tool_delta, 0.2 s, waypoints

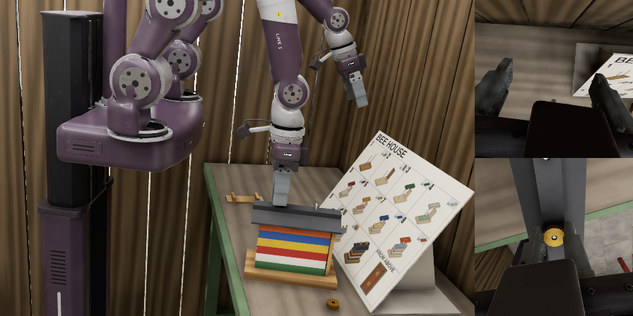R 124 379 928, 1 100 0, 1 0 -100, 25. L 355 226 1320, 42 91 1, 2 0 -100, 94. Base. Camera 555, 3 31 95, 100 -9 0

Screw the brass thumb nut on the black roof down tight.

R499499501500500555475 L500500500500500500501 B500500500
